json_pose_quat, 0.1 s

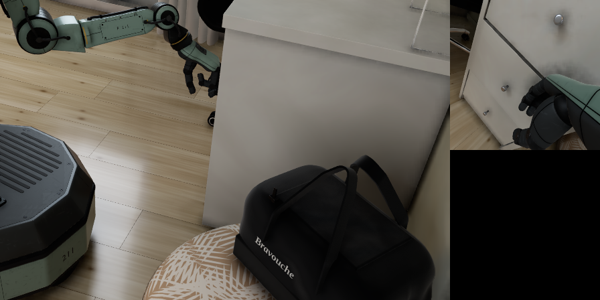R 518 -373 430, 0 -1 -100, 49 -87 1, 37, tips 19 28 148, 31 84 150, 8 85 149, -13 48 80. Camera -808 -1072 1271, 75 34 -58, 48 -87 11
{"arm": {"position": [0.518, -0.373, 0.430], "rotation": [0.005, 0.967, 0.254, 0.000], "gripper": 0.037, "thumb": [0.019, 0.028, 0.148], "index": [0.031, 0.084, 0.150], "middle": [0.008, 0.085, 0.149], "ring": [-0.013, 0.048, 0.080]}}

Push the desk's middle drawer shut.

{"arm": {"position": [0.523, -0.386, 0.433], "rotation": [0.002, 0.967, 0.254, 0.001], "gripper": 0.041, "thumb": [0.020, 0.028, 0.148], "middle": [0.008, 0.093, 0.151]}}
